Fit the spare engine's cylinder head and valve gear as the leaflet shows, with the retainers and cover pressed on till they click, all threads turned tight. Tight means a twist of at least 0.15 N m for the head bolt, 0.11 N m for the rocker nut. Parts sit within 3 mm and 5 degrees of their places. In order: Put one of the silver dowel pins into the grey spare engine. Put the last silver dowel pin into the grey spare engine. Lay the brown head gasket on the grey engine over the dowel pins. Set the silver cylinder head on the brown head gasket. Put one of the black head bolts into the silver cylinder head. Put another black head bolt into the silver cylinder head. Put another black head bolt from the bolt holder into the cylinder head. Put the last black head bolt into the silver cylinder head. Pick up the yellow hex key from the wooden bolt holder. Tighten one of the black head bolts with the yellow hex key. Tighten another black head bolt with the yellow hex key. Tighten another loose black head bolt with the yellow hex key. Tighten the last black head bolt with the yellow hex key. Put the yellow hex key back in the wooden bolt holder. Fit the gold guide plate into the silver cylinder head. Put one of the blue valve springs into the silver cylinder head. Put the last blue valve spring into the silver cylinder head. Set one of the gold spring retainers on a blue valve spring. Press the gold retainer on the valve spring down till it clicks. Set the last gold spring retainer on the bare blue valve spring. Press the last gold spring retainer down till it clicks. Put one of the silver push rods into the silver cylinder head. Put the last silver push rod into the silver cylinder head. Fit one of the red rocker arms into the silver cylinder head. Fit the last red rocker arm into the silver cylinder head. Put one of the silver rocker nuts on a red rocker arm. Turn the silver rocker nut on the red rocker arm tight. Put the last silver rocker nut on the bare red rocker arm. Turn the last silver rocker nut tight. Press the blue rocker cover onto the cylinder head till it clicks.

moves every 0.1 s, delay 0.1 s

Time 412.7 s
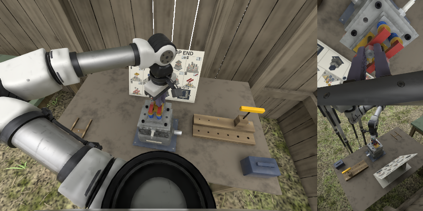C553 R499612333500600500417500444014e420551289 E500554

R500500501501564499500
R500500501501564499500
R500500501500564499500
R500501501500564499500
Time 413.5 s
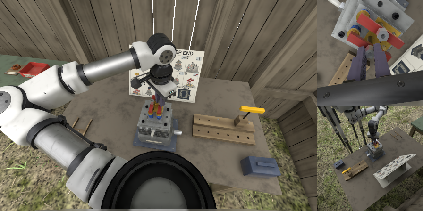C553 R499612333500600499459501591014e419566293 E500554

R500501500500564499500e500506501
R500501500500564499500e500497499
R499501500500564499500
R499501500500564499500e501503501
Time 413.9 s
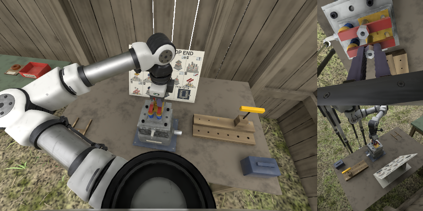C553 R500612333501600499544500590014e419565292 E500554

R499501500500563500500e500498500
R499501500500563500500
R499501500500564500500e500502501
R499501500500564499500e501495499
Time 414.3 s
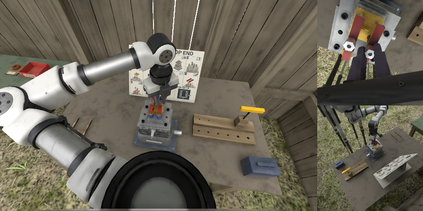C553 R499612333500600499597500524014e419566293 E500554

R499501500500564499500
R499501500501563499500
R499501500501559499500
R499501500500539500500
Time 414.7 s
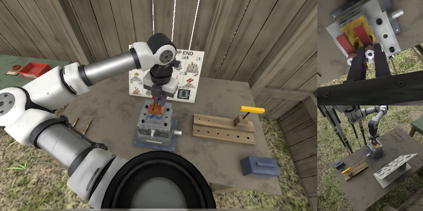C553 R499612333500600499587500450014e419567293 E500554

R499501500500517500500
hold
hold
R499501500500500500510
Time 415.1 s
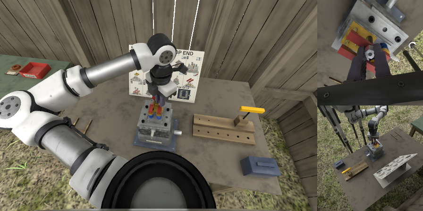C553 R499612333500600499564500423014e419570294 E500554

R499501500500500500508
hold
hold
R499501500500499500500
R500500500
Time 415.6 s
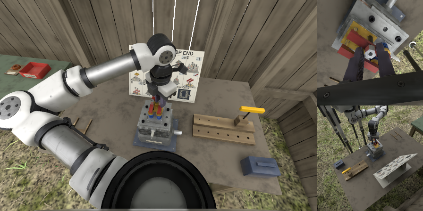C553 R499612333500600499564500423022e419570294 E500554

R500500500500496500500
R500499500500476500500
R500500500500453500500
R501500500500439501500
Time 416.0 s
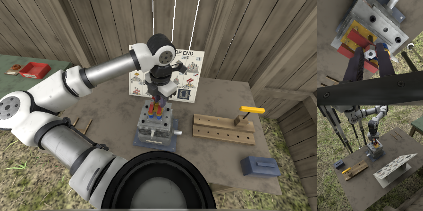C553 R499612333500600499578500438022e419568293 E500554

R501500500499437501500
R500499500499437500500
R500499500500436500500
R500499500500436500500
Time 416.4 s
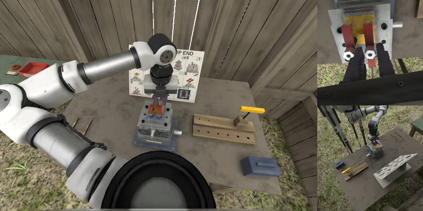C553 R499612333500600499598500519022e419560291 E500554

R501500500500437500500
R500500500500437500500
R500500500500436500500
R500500500499436500500
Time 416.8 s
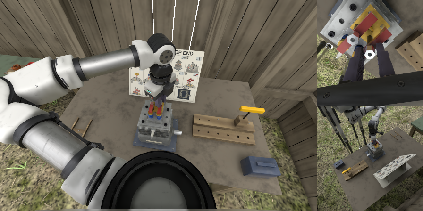C553 R499612333501600499548500588022e420552289 E500554

R500500500499437500500
R500500500499437500500e503490497
R500499501500437501500e501492497
R500500501500436500500e499504500
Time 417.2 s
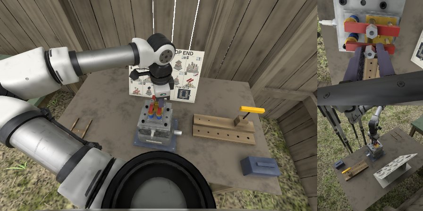C553 R499612333502600499464502593022e421546287 E500554

R500500500500436501500e500497499
R501500500500437500500e499502500
R500499500500437500500e502496499
R500500500500437500500e499504501
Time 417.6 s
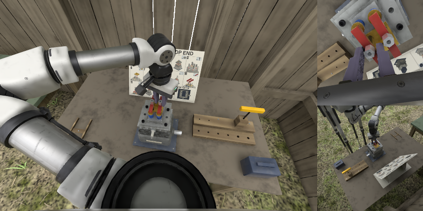C553 R499612333501600500405501532022e421546287 E500554

R500500500499436501500e501499502
R500500500499436500500e500504502
R500500500500436500500e501499500
R500500500500437500500e501499500
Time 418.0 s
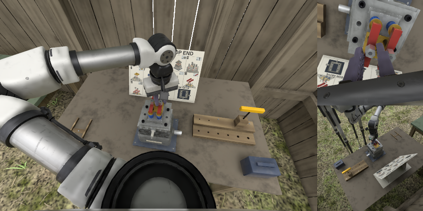C553 R499612333501600500415501448022e421546287 E500554

R500500500500441501478e500499501
R500500500499461500500
R500500500500483500500
hold
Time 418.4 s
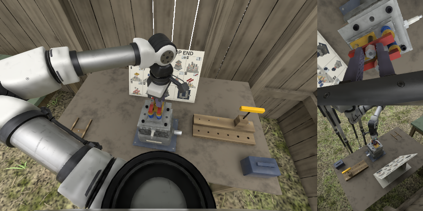C553 R499612333500600500465500406022e421546287 E500554

hold
hold
hold
hold
R500500501500524500500
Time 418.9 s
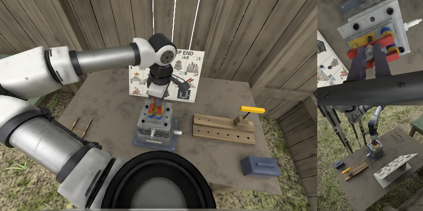C553 R499612333500600500466500406014e421546287 E500554

R500500501500549500500
R500500501500563500500e494527507
R500500501500564499500
R500500501500564499500
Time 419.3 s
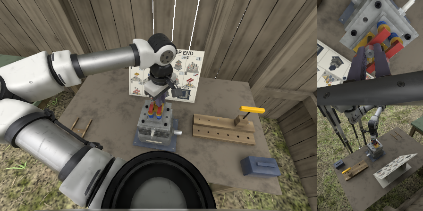C553 R499612333500600500417500444014e420554289 E500554

R500500501501564499500
R500500500501564499500
R500500500500564499500
R500500500500564499500
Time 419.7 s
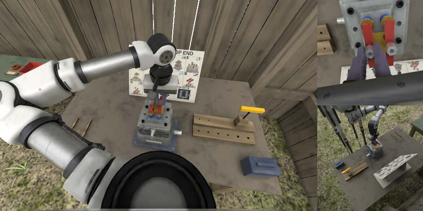C553 R499612333500600500401500517014e419560291 E500554

R500500500500563499500
R499500500500563498500e499506499
R499500500500563498500
R499500500500564499500e500503500
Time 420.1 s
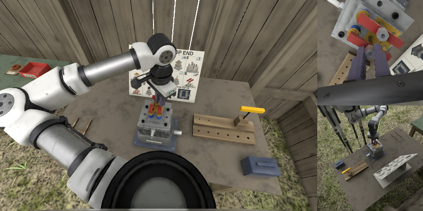C553 R500612333501600500459501591014e419566292 E500554

R499500500500564500500e501496500
R499500500500563500500
R499500500500563499500e500502500
R499500500500563499500e501495499
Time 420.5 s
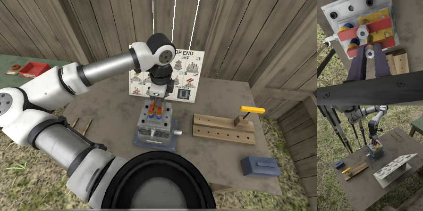C553 R499612333501600499544500590014e419567293 E500554

R499500500500564500500
R499500501500564500500e500500501
R499500501500564500500e500496500
R499500501501563500500
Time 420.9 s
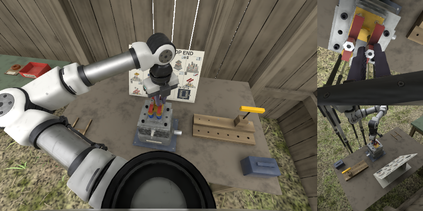C553 R499612333501600499597500524014e419565293 E500554

R499500501501563500500
R499501501501563499500
R499501501501560499500
R499501501501539500500
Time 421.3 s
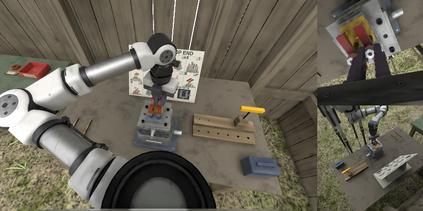C553 R499612333500600499581499441014e419571294 E500554

R499500501500517500500
hold
hold
hold
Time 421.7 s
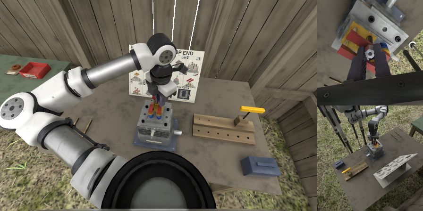C553 R499612333500600499564499423014e420572295 E500554

R499500501500499500510
R499500501500499500508
hold
hold
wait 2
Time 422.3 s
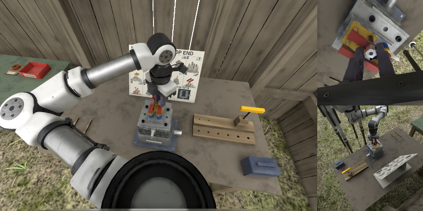C553 R499612333500600499564499423022e420572294 E500554

R500500499500487500500
R500500499500464500500
R500500500500445500500
R501500500500437501500
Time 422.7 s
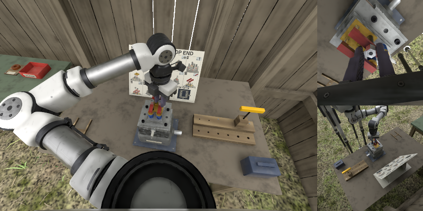C553 R499612333500600499578499438022e419570294 E500554

R501500500500436501500
R501500500500437500500
R500500500500437500500
R500500500499436500500
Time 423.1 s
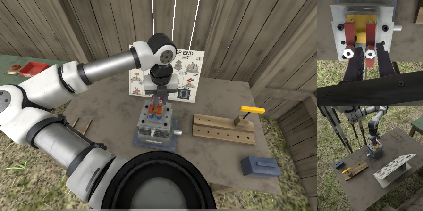C553 R499612333500600499598500519022e419563292 E500554

R500500500499436500500
R500500500500437500500
R500499500500437500500
R501499500500437500500
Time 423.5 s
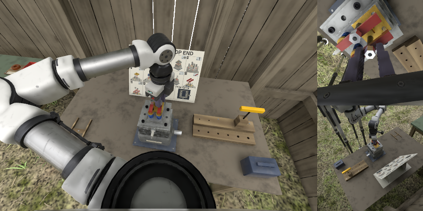C553 R499612333501600499538501592022e420553289 E500554

R500500500500436500500
R500500500500436500500e504481494
R500500500500436500500e501493497
R501500500499437500500e500499500
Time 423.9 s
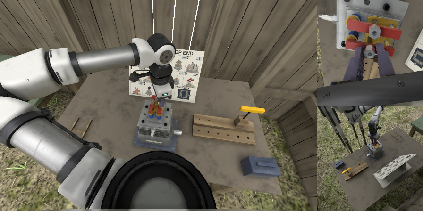C553 R499612333501600500453501589022e421546287 E500554

R500500500499437500500e500503501
R500499501500437500500e500501500
R500500501500437501500e499503501
R500500500500436500500e501495498
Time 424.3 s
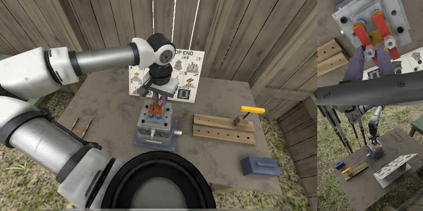C553 R499612333501600500402501522022e421546287 E500554

R500500500500436500500e500500500
R500499500500436500500e501497500
R500500500499437500500e500505503
R500500500499437500500e502496500
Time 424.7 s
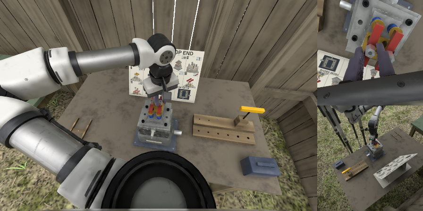C553 R499612333501600501421501439022e421546287 E500554

R500500500499450500478
R500499500500472501500
hold
hold
